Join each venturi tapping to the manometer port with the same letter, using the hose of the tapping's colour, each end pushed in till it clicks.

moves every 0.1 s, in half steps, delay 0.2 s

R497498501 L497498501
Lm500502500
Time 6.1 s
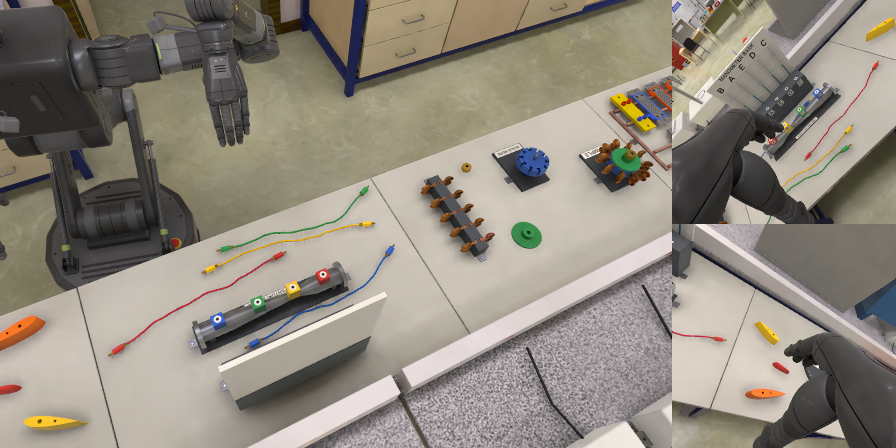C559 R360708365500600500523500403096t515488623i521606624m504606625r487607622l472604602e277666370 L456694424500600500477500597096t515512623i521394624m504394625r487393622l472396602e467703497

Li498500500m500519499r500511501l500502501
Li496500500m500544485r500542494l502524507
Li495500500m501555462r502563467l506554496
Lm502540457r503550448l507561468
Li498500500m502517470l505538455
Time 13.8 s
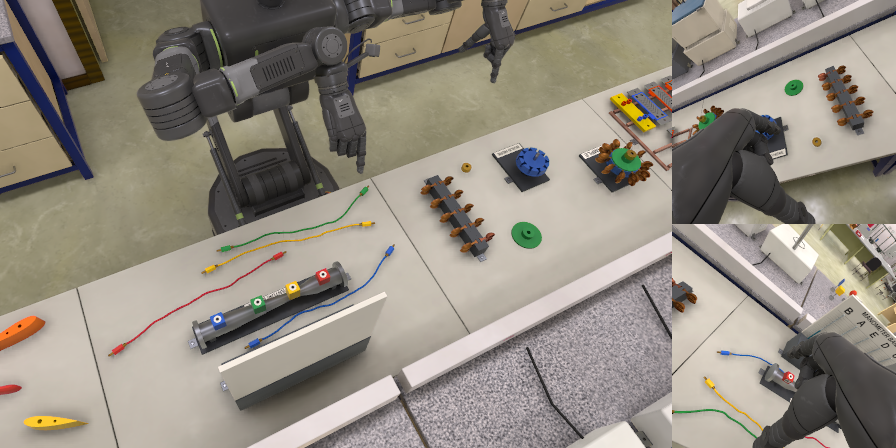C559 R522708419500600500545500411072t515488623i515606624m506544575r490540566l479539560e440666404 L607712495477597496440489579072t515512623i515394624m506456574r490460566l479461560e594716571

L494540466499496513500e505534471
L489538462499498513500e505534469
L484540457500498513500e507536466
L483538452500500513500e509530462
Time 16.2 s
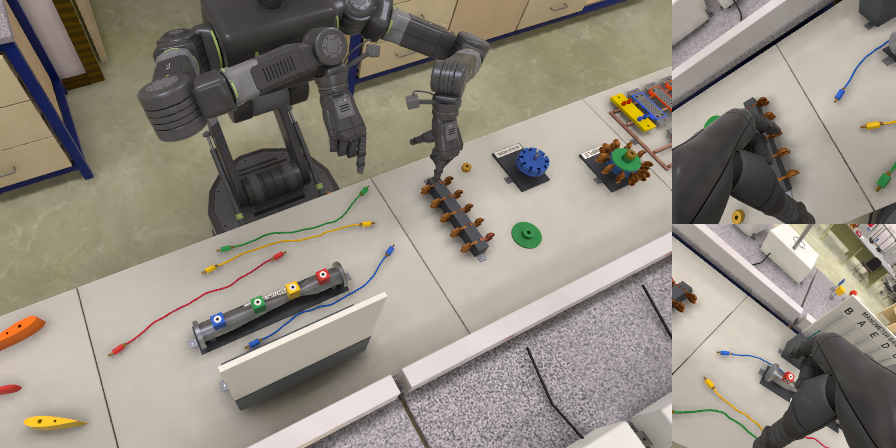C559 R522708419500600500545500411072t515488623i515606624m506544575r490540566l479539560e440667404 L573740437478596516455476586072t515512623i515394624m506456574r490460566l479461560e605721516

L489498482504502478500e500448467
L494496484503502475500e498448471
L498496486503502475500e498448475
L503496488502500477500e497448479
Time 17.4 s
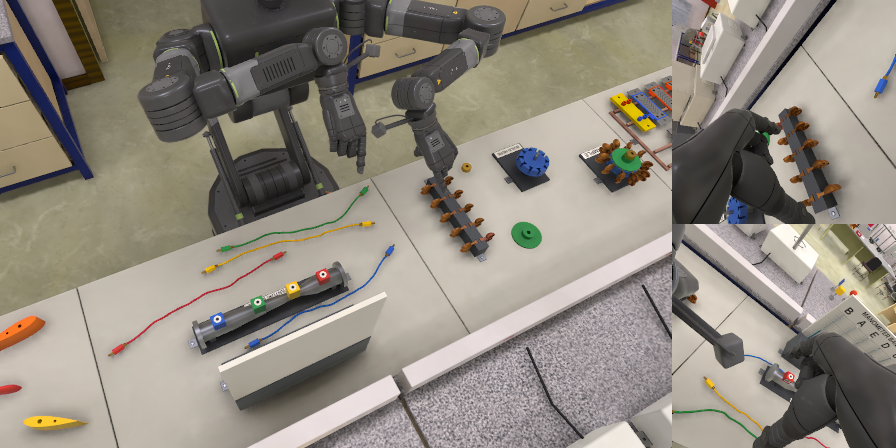C559 R522708419500600500545500411072t515488623i515606624m506544575r490540566l479539560e440667404 L576739429522595522449492586072t515512623i515394624m506456574r490460566l479461560e604692501

L514490502500498487500e493472497
L514492502500498487500e495478497
L513492501499498488500e497482501
L510490502500498491500e497484501
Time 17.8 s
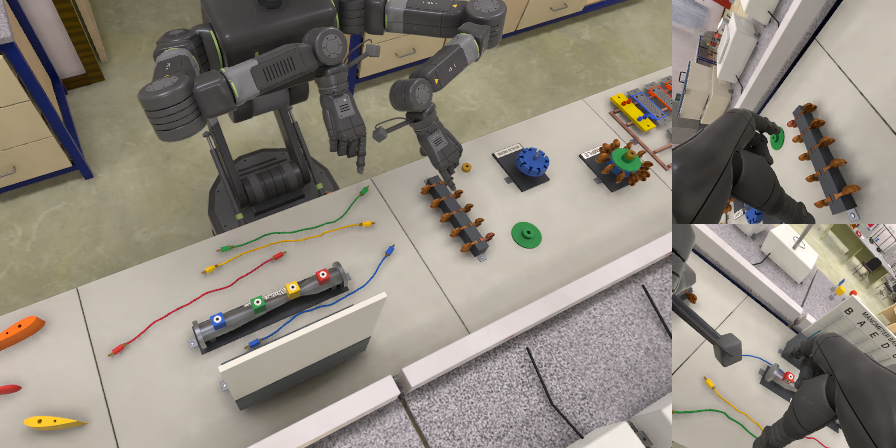C559 R522708419500600500545500411072t515488623i515606624m506544575r490540566l479539560e440666404 L581737429531592523446497584072t515512623i515394624m506456574r490460566l479461560e602685501

L507492503501498494500e496488498
L504494502e496488498
L502496501
hold
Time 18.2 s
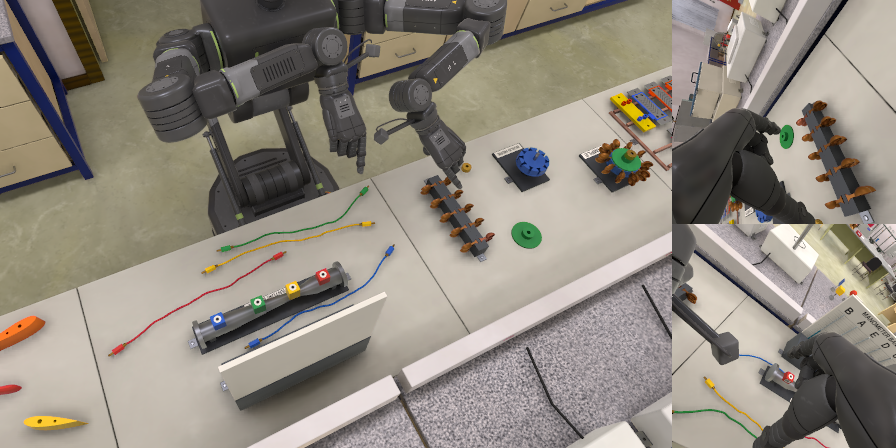C559 R522708419500600500545500411072t515488623i515606624m506544575r490540566l479539560e440667404 L583736430536591523445500584072t515512623i515394624m506456574r490460566l479461560e602682501

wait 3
L496496500
L495496502
hold
hold
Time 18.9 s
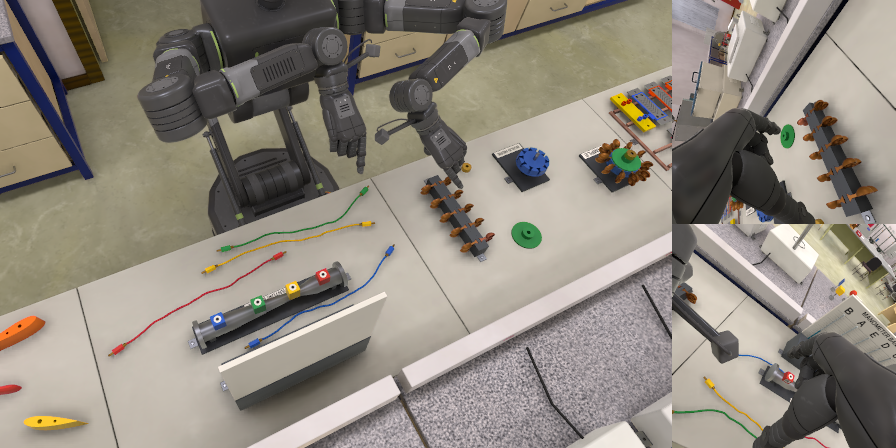C559 R522708419500600500545500411072t515488623i515606624m506544575r490540566l479539560e440667404 L583735429536591523445500584072t515512623i515394624m506456574r490460566l479461560e602681501

L497496501
hold
R496498500t500503501i500497501 L495498497t500497501i500503501
R492500494t500509502i500492502 L485506484499500497500t500491502i500508502
R485500484499500502500t500511501i500489501 L474514470502500496500t500489501i500511501
R473504468497500505500t500512500i500487499 L463520461503498495500t500488500i500513499
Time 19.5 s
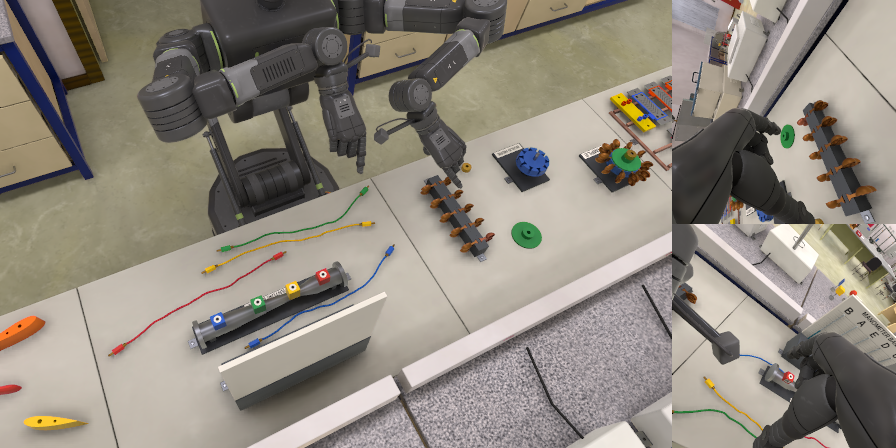C559 R522708419500600500545500411070t515489624i515604624m506544575r490540566l479539560e440667404 L583735429536591523445500583069t515511624i515396624m506456574r490460566l479461560e601681501

R461508451494500508500t500509497i500489493 L458524454503498493500t500491497i500511493
R449512434491500515500t500509492i500488486 L453532445504498491500t500491492i500512486
R441512422489500519500t500512484i500489484 L445542437505498489500t500488484i500511484e441514404
R436512415488500521500t501510485i501490489 L443548434505496489500t501490485i501510489
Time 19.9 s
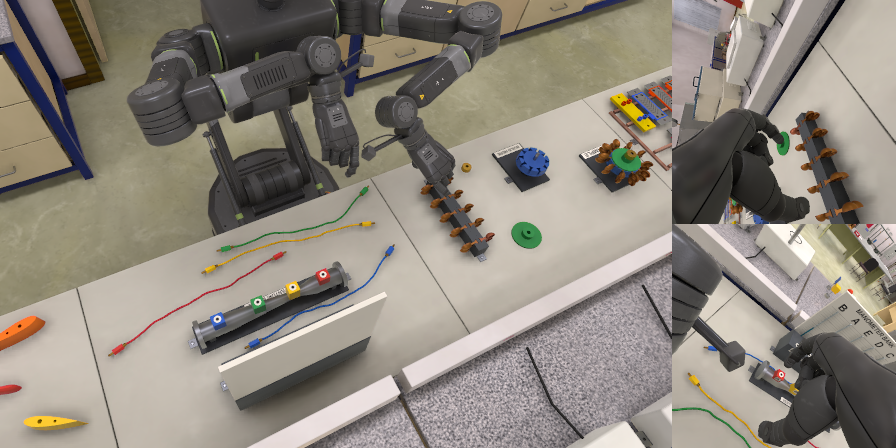C559 R515710409494600497545500411043t515506622i516584618m506544575r490540566l479539560e433669403 L575741420540588525444501583043t515494622i516416618m506456574r490460566l479461560e595683486

R434514414485500522500t501510490i502490496 L443552434505496489500t501490490i502510496
R436516415485500522500t501511496i501493499 L446554440505496489500t501489496i501507499
R440514419486500520500t501510499i501495500 L454552448505498489500t501490499i501505500
R447512429489500519500t500503500i500496500 L464544459502498490500t500497499i500504500
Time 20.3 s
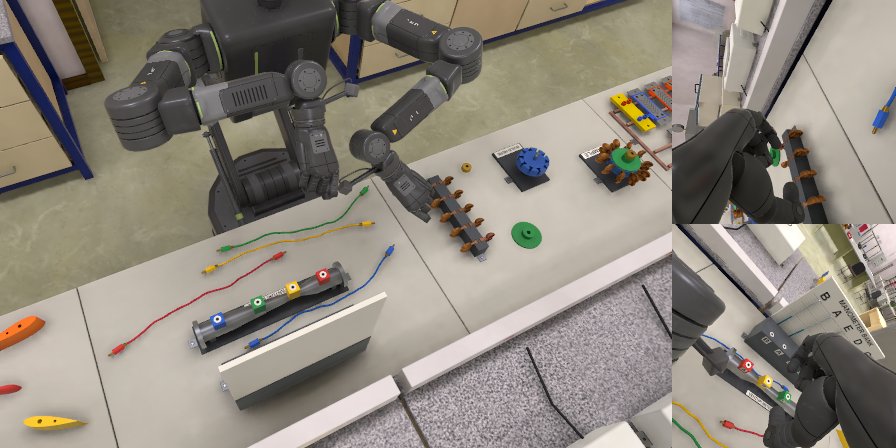C559 R503713394481598489545499411025t517518607i517572608m506544575r490540566l479539560e426670402 L566750408544584530442502582025t517482607i517428608m506456574r490460566l479461560e585686472

R455510441491500515500 L473538468502498490500t500501500
R464506454493500510500t500499500 L481532475503498493500t500501500
R472504465495500506500t500502500 L482532481503500493500t500497500e460520472
R485500480 L486534487503500495500t500500499i500501500
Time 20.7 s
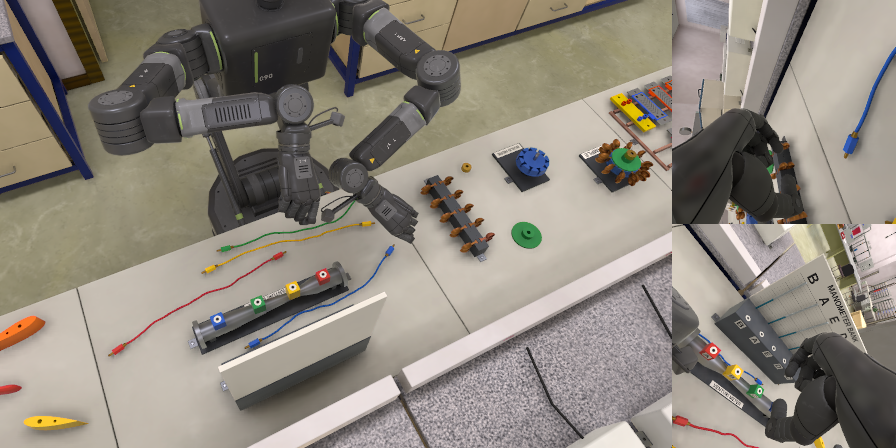C559 R493715380470594483545499411017t517523607i517567608m506544575r490540566l479539560e418672401 L559758400550580533441503581017t517477606i517433608m506456574r490460566l479461560e573693460

R494500493t500502499i500497499m500500499r500500499l500500499 L491532491503500495500t500498499i501504499m500500499r500500499l500500499
Rt500502500i500499500m500500499 L497520496t500498500i500501500m500500499r499500500
Rt500502499i500498499 Lt500498500i500502499r500500499
Rt501501500i500501500m500500501 L501498503t500499501i499498501m500500501r500500501
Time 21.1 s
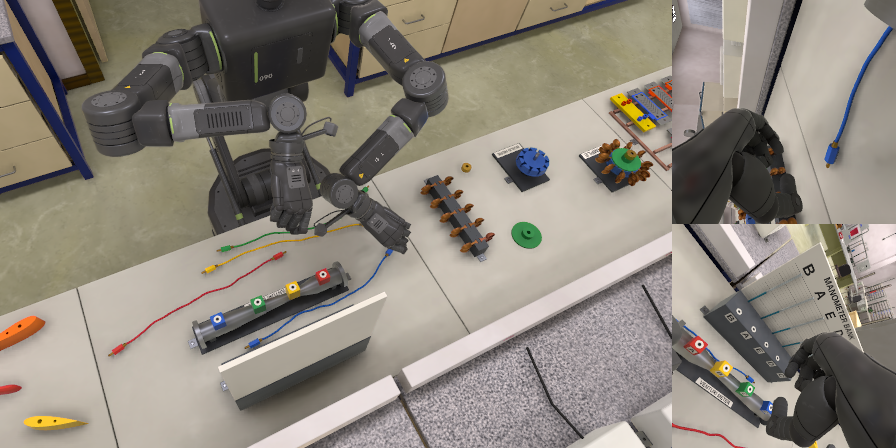C559 R490716376468593482545498411014t517526606i517566607m506543574r490540566l479539559e415674401 L557765397553577535441504580014t517475606i518435607m506456574r490460566l479461559e566698456

Rr500500501
Rl500500501
hold
hold
R502496505 L503498504
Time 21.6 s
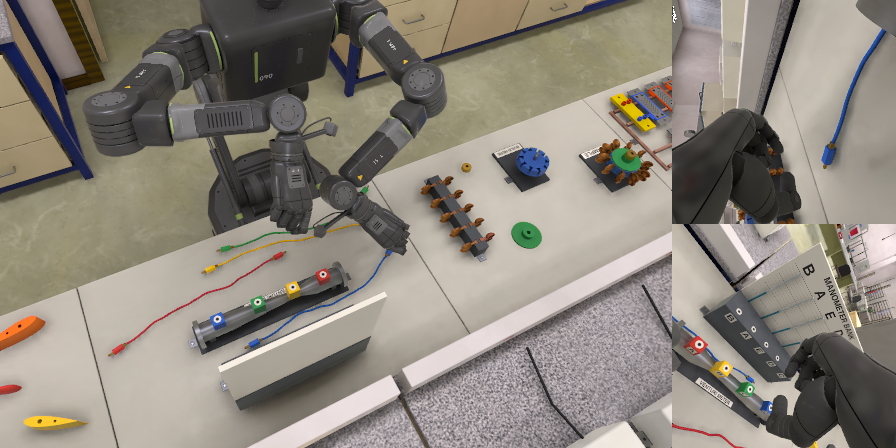C559 R490716376468593482545498411013t518527606i517567607m506543574r490540566l479539560e415674401 L556765397553577535441504580013t517473607i517433608m506457574r490460567l479461559e565698455

L505498504r500500499
hold
R500496504
Ll500500501
hold
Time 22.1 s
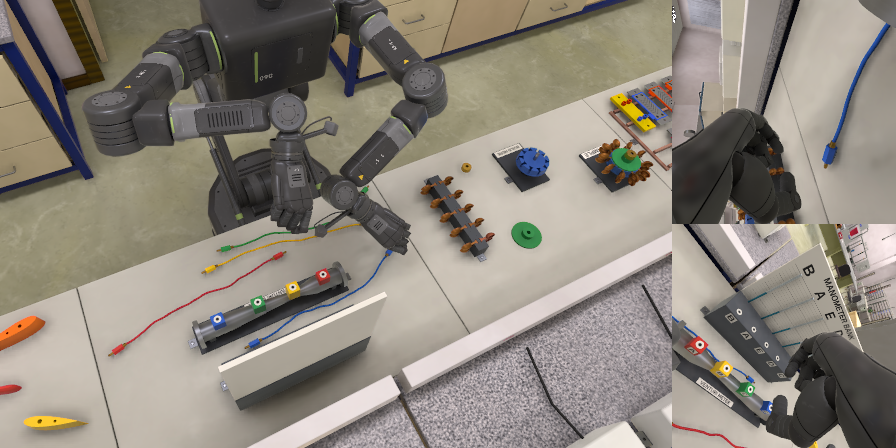C559 R490716377468593482545498411013t518527606i517567607m506543574r490540566l479539560e415673401 L557765397553577535441504580013t517473607i517433608m506457574r490460566l479461559e566698456

L500508500
L503526499
L503544499
L502550501
L502548501
